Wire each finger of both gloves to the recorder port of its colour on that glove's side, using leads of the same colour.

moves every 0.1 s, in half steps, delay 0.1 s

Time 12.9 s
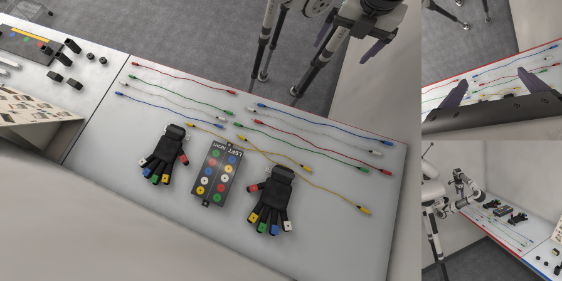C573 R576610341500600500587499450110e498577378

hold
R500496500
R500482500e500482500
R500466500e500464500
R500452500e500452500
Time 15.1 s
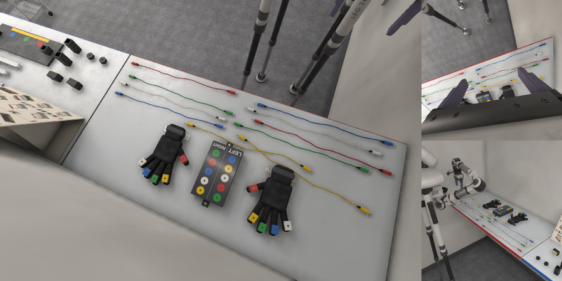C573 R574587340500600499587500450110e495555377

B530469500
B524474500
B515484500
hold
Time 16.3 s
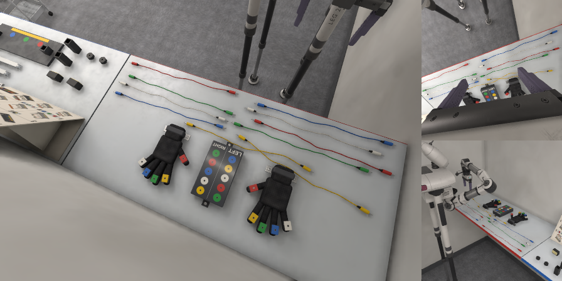C573 R555588335500600500587500450110e477555373

R502504498502502498500
R504510498504504496500
R508516496508506493500
R510520497511508491500e498504498
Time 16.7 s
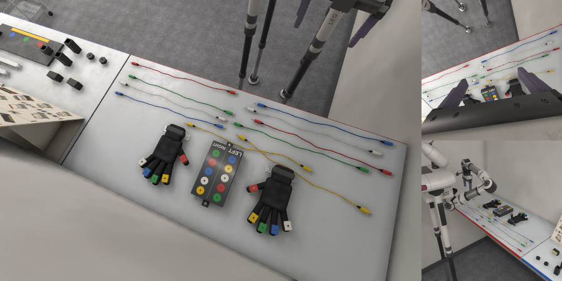C573 R555589335502600502586499449110e476555373

R514526495513512489500e498502500
R514530493515514487500e498506500
R518536493519516485500e496512496
R521540491521520481500e496514496
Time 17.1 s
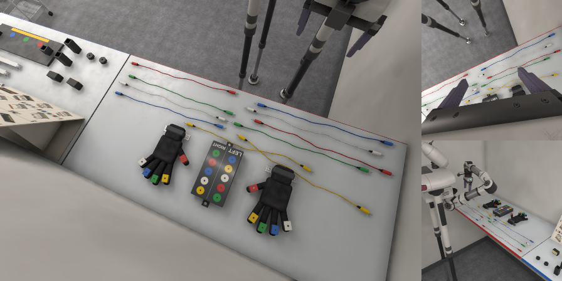C573 R558595334511599511581498441110e476557372

R523544489523524481500e494512496
R525548489525530480500e492518496
R529552490529534478500e492520494
R537552488536542474500e492522494
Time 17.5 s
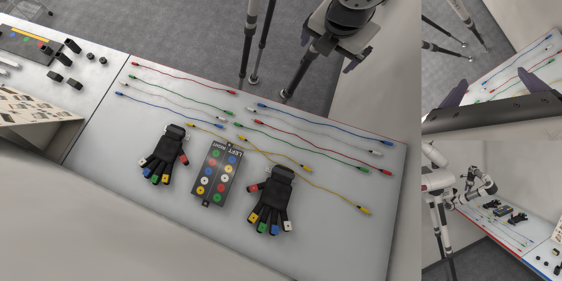C573 R563604332527593525569499427110e475559371

R549544485544558473500e492522494
R565528480554574469500e494520494
R576502473562584470500e496514496
R576476465568586474500
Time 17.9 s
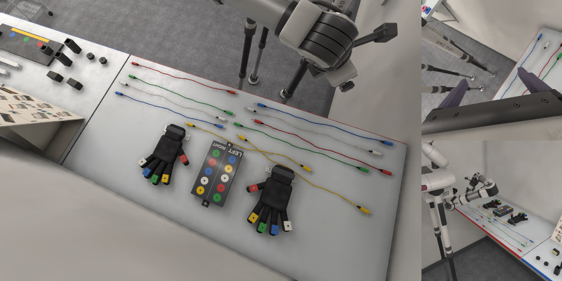C573 R574611328558574535533517407110e474564369

R573454458574584476500
R567438452578580477500
R561428446582576477500
R554424439588572475500
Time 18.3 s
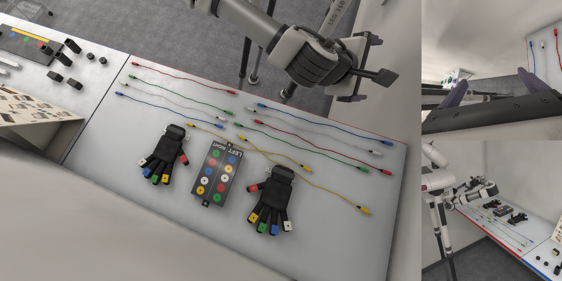C573 R588602320585546525488563423110e474565368

R544422433594570474500e500504496
R533424424600566472500e500506494
R523428419604562470500e502502494
R513438415608560467500e502500494
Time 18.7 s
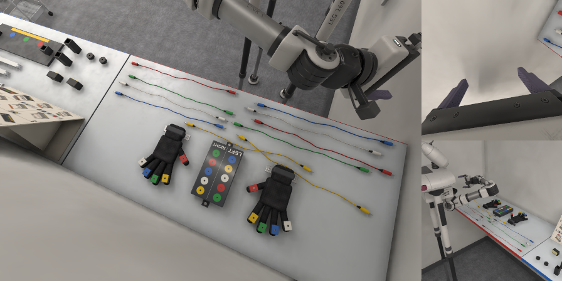C573 R597587305598520502481597489110e475565366

R503448412610556463500e502500494
R493462411613554461500e502500494
R485476411615552459500e502502494
R479488415617550455500
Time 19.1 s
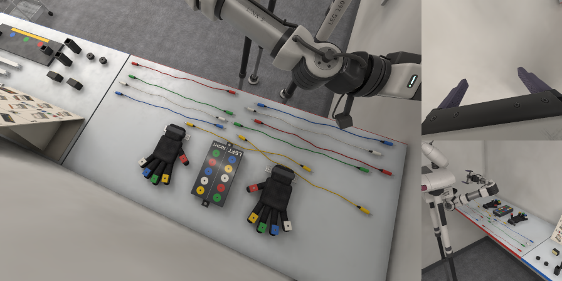C573 R597577287596505473514576564110e475564365

R475502420615548451500
R470516428613546451500
R466530438613546451500
R463540448611546449500
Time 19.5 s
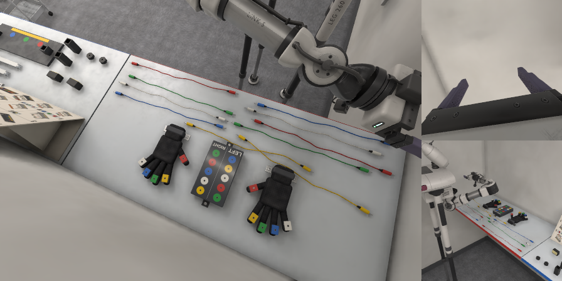C573 R592579272585508447553498585110e476564364

R464550460607548448500e498510494
R464558470603548450500e500508494
R463562478601548452500e502498496
R463568490597550452500e502500496
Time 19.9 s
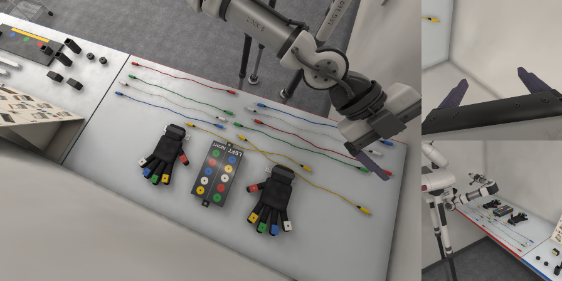C573 R584589264571527434560427534110e477564363

R462570498593550456500e500502496
R462572506589550459500e500502498
R461570512582550463500e500500500
R463568518578550467500
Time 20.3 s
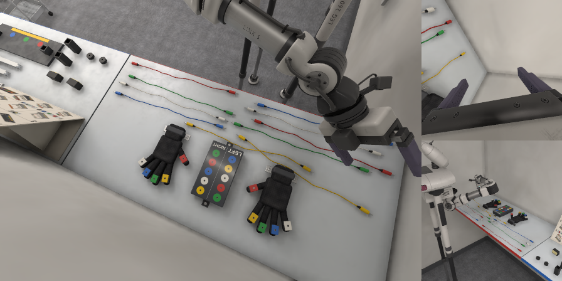C573 R577604263560550437533413462110e477564362

R463564522572550468500
R462560524568550472500
R464556526562546476500
R466550526557544479500e496508502
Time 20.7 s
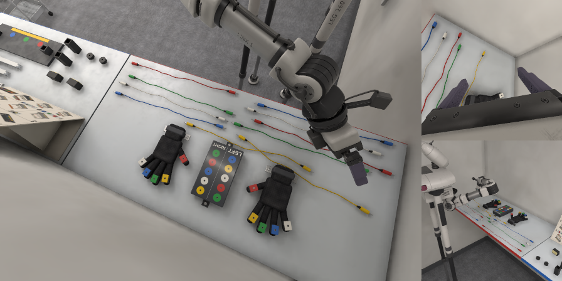C573 R569617268552567448495441419110e477564362

R468546526551540481500e496510502
R472538524547536485500e496508502
R476532525541532486500e498504502
R481528523535528490500e498504502
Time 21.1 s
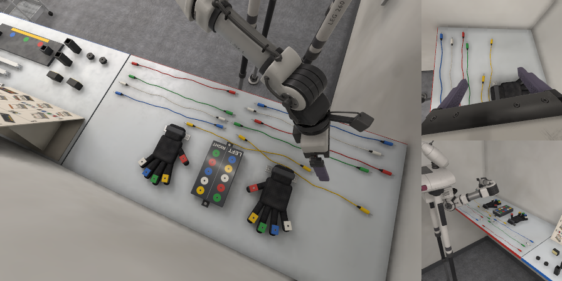C573 R563625273549578460466475409110e476566363

R483524521531524492500e498504502
R487518517524520493500e498504500
R489512511518516495500e498504500
R494508508512510497500
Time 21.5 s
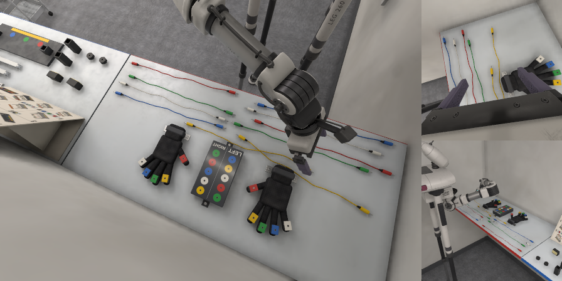C573 R560630277548582469450496413110e475567363

R496506504506506498500
hold
R500500502
hold
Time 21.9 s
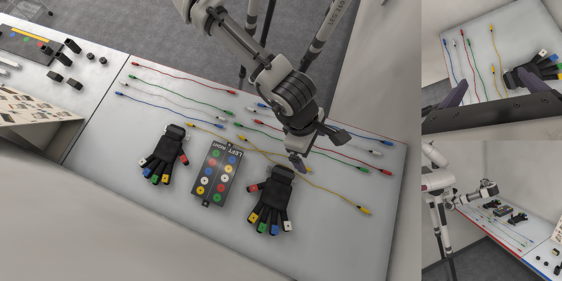C573 R559631278548583470447500415110e475567364

hold
R500522500500500498481
R502546500498500496460
R504568502496498494460
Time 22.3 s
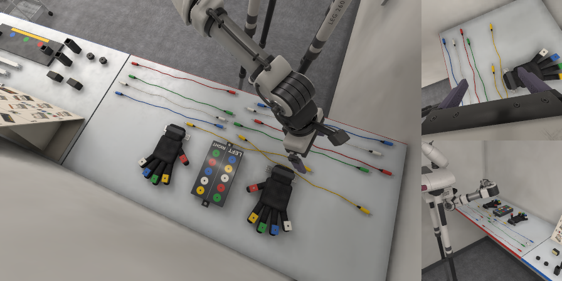C573 R559633278548582470447500415110e475568364

R504576502494498494460e490540495
R502582504494498494460
R502578504496500494460
R502564502496500494460
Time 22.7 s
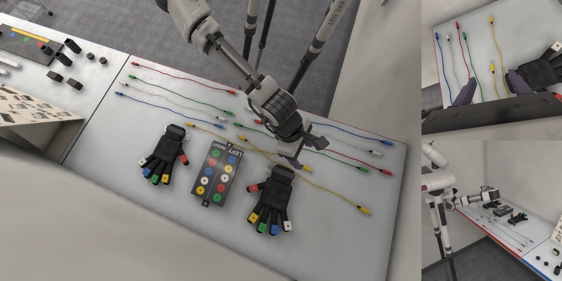C573 R560649278552579468448500415070e473576362

R502548502498500496460
R500528502498500498460
R500512500
R500504500
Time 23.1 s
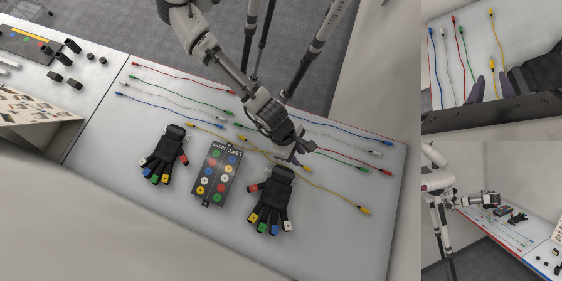C573 R560657278554577467448500415030e471584362

hold
hold
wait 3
R515508491498502496500e505506488
R529518480495504490500e509514477
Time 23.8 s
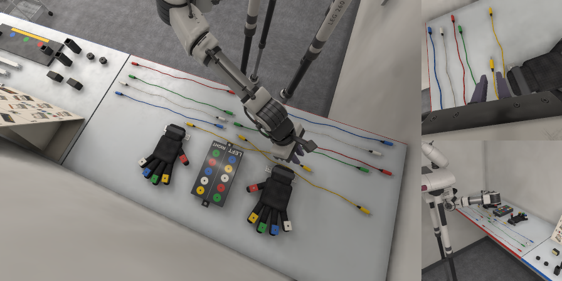C573 R560658278554577467448500415021e471584362

R540526474493506488500e512520471
R538528474493506490500e514520469
R529530480494504494500
R519530485496502496500
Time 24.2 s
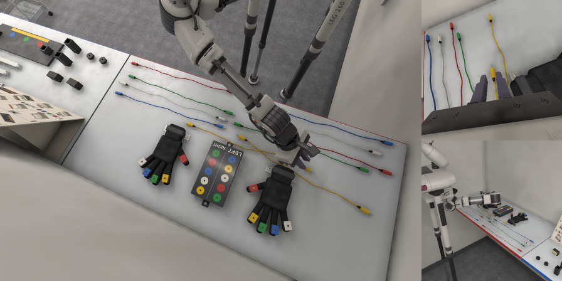C573 R567662274558572462445500417021e474588356

R513528491498502498500
R508524495
R504516498
hold
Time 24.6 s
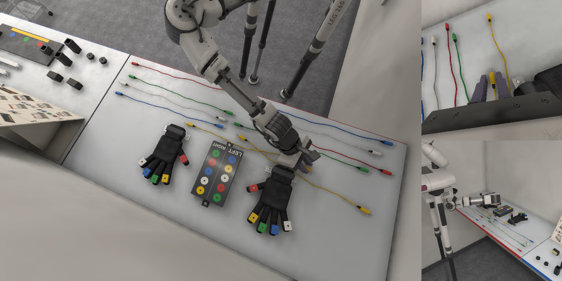C573 R570668271559570460444500417021e476591352

hold
hold
R500500500500500500480
hold
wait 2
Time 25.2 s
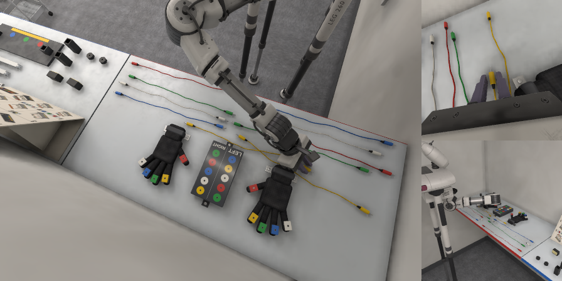C573 R570669271559570460444500417021e476592352

hold
hold
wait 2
R500480500504494506500
R500456498507488510500
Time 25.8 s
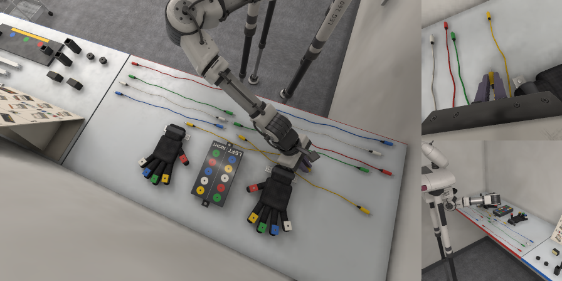C573 R570669271559570460444500417011e476592352

R500434498511480517500e511458489
R500426500513476521500
R502422500513472525500
R502430500510472527500
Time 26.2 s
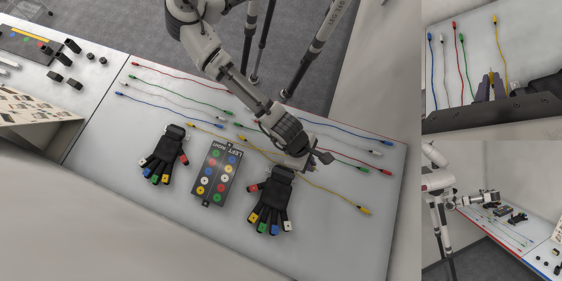C573 R570657271555578472454500411011e478585350

R500442498510474527500
R494456498510474529500
R480468495508474529500
R462478492506474528500e532468476
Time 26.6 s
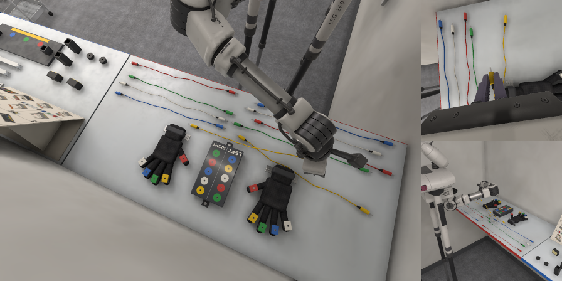C573 R570645272543589487472500404011e485576344

R445486489506474528500e523472485
R431490488504472528500e521472489
R421492485502472528500e514480493
R415494485502474528500e510482497
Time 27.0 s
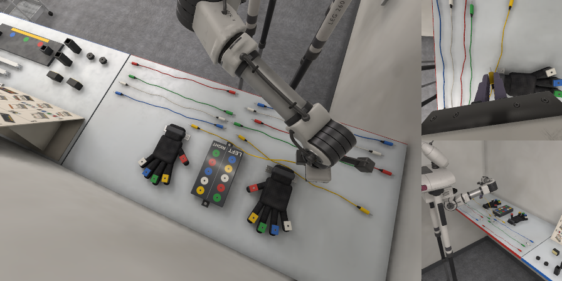C573 R560642270526596498491500400011e490570341

R413496485500474530500e504494498
R415496485498472530500e498506500
R415496485496472530500e496506502
R413496483496474528500e498492506
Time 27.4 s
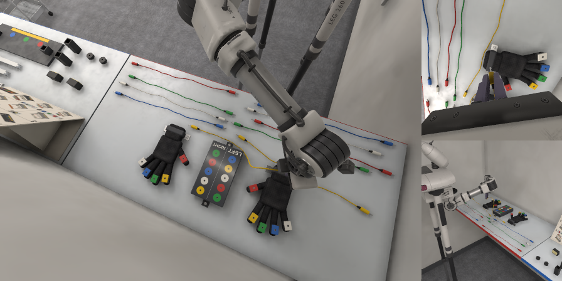C573 R543641267506600501510500401011e490569340

R411496483494474528500e493492510
R411496483494472528500e485508513
R413496485492472528500e481508519
R413496485490472527500
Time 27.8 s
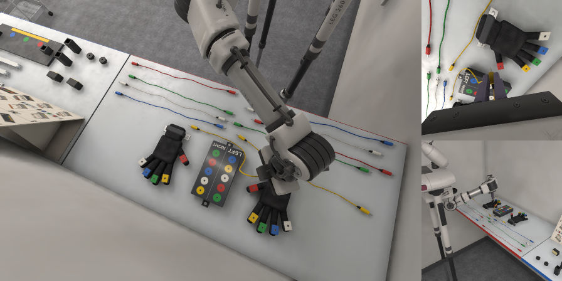C573 R525640263487599496529500404011e488568342

R413494483488472527500
R415494483488472525500e472512528
R415496483486474525500e468516534
R413498483484474525500e472504538
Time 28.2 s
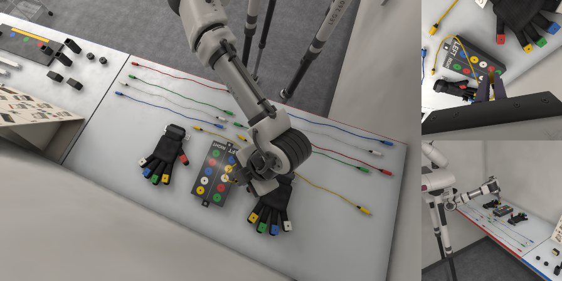C573 R507639259471594485547500412011e484569347

R413496483485472523500
R415496483483472523500
R423504485481472521500
R435518486481472521500
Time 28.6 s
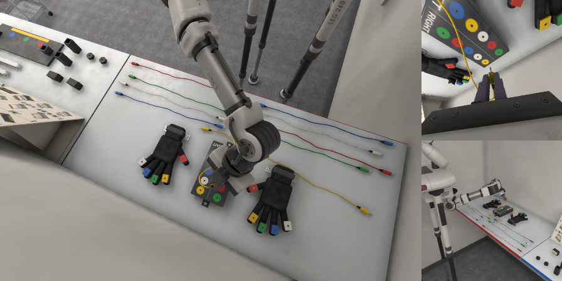C573 R490638256460586468563500422011e478570355

R455538487481474519500e478520531
R475554490481476517500
R490556495487484511500
R498548500494492506500
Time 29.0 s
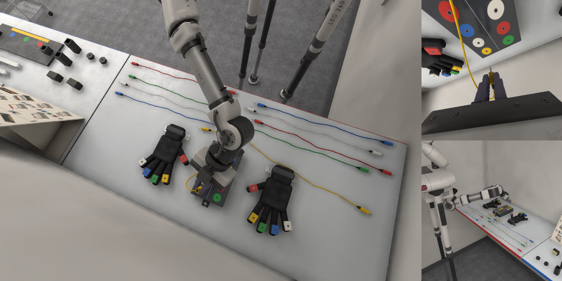C573 R479645253457574449576500435011e473574362

R502530500
R500516500
R500504500500500500500
R500502500
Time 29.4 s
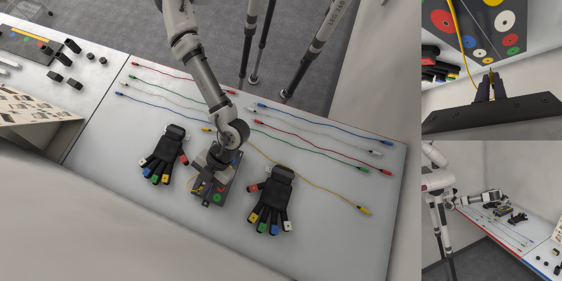C573 R479652253456572446578500438011e472579363

hold
hold
hold
R500510504498498502500e500500500
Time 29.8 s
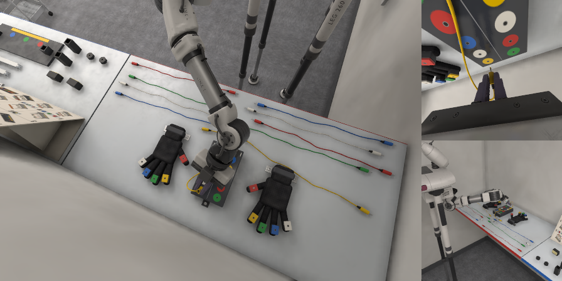C573 R479652253456572446578500438011e472579363

R500518508496498504500
R500520508
R500514504
R500514500
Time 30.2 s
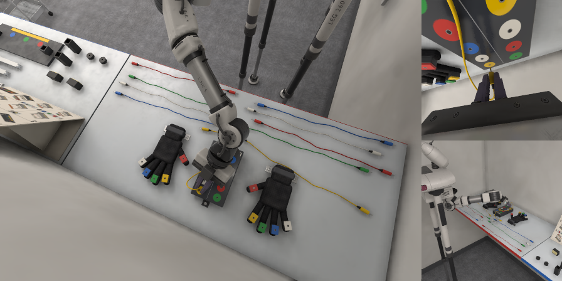C573 R479655254456570444579500438011e471580363

R500518500
R502524500
R502530500
R502536500e500518494
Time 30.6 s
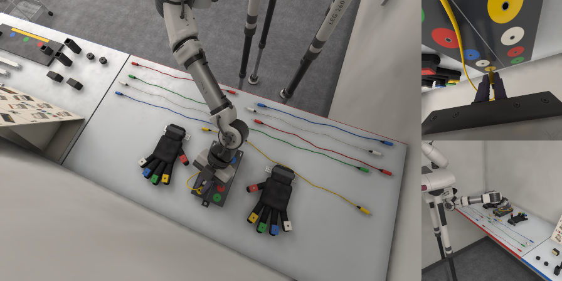C573 R479658254455569443579500438011e471583363

R500540502e500516494
R500538500
hold
R502516502
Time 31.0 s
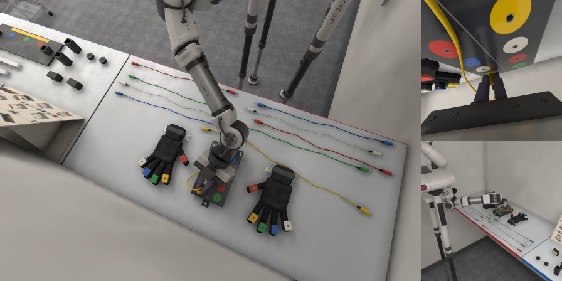C573 R479660254454568442579500438011e471585362

R502506502
R502504502
hold
hold
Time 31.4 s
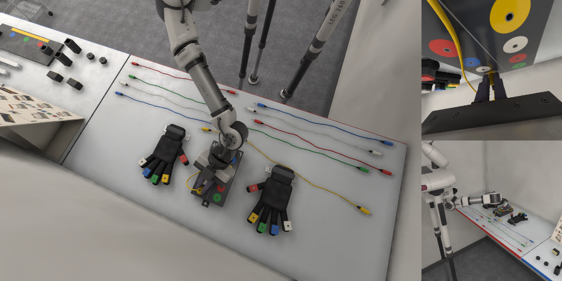C573 R479660254455569443579500438011e471584362

R502504500502500498510
hold
hold
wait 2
R500500500
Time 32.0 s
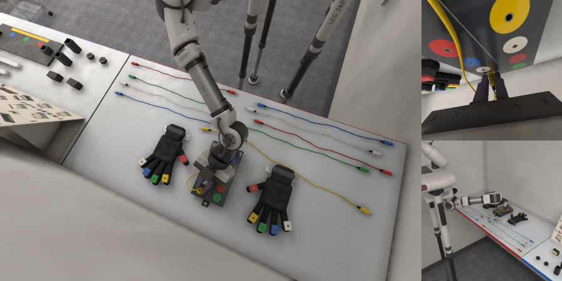C573 R479660254456570444579500438020e471584362

R506490506502496498500
R513472519504490496500
R522450531510484493500e496442538
R529434544515476491500e499424548
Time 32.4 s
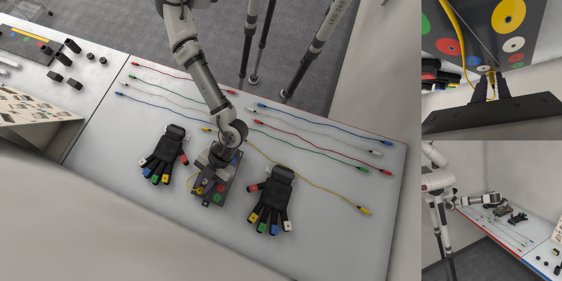C573 R480658255458571443581500441021e470582365

R529436546519472489500e497434556
R523454546521468489500e490466558
R518474539521468489500e489488549
R510490535521468489500
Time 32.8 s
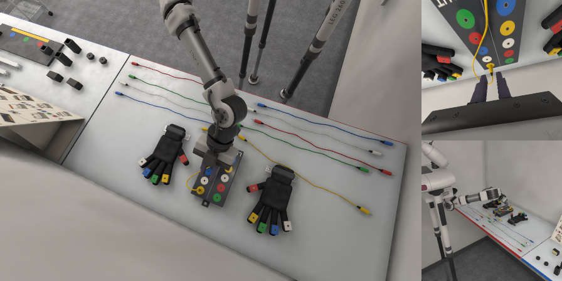C573 R486646264473580446590501457021e469570375

R508498533523468491500
R504498532524468493500
R506498530524468495500
R504498530522468495500
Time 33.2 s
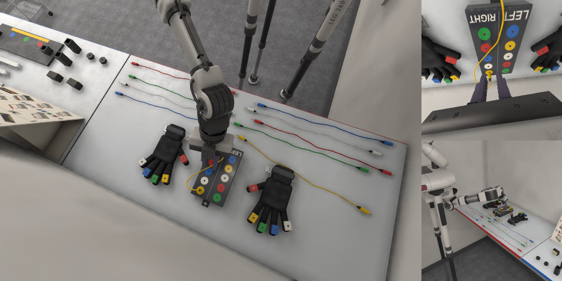C573 R488645271490588454598500478021e468569381

R506500530522468495500
R504500532524468497500e500502498
R506498530524468499500e502498492
R506498530524468501500e505494488
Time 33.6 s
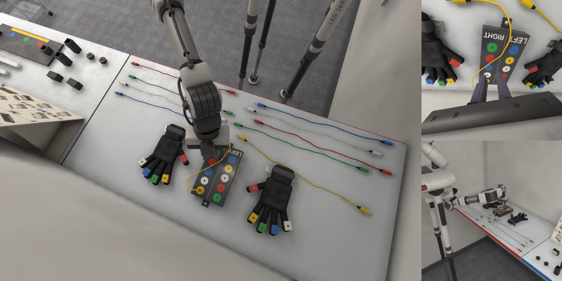C573 R489644278501595468600499501021e468570382

R504498530524468503500
R502498530524468505500
R504498530524468505500
R504498530522468507500
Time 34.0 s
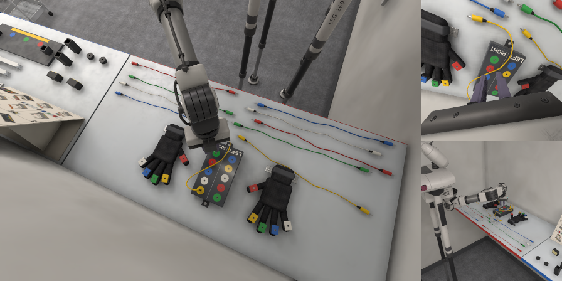C573 R490644284504599484597500523021e469569379

R504498530522468507500
R504498530521468509500
R504498530521468511500e503506482
R504498530521468511500e503508482
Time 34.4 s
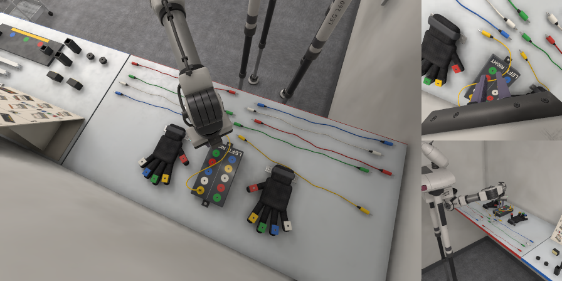C573 R491644290500600500589500545021e470568376

R504498528519470511500e505500482
R504496528519468513500
R504496528519468515500
R504498528517468517500e503504488
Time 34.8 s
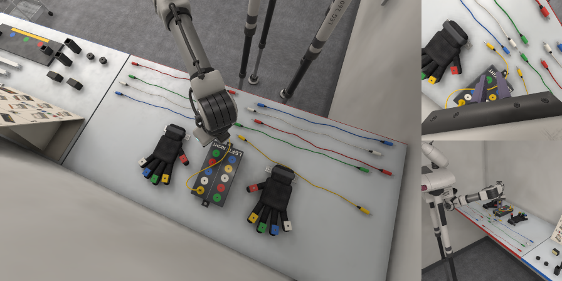C573 R491643296490599513577500564021e471568373

R504498528515468517500e501510490
R504498528515468517500
R504496528515470519500
R506498526513470519500
